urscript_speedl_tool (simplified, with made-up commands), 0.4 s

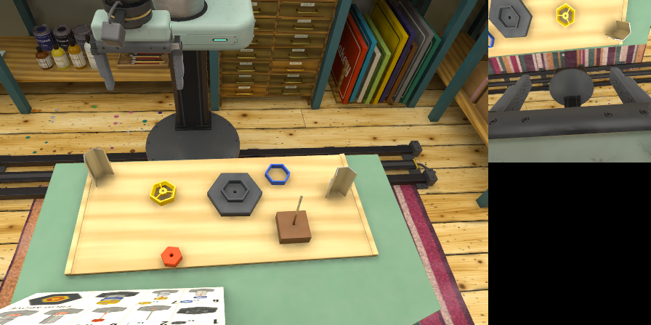R -155 399 491, 0 100 0, -100 0 -8, 110. Camera 1401, 4 78 62, 100 -5 0

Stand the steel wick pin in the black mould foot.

speedl(in_tool([0.127, -0.199, 0.045, -0.02, 0.13, 0.27]), a=5)
rq_move(93)
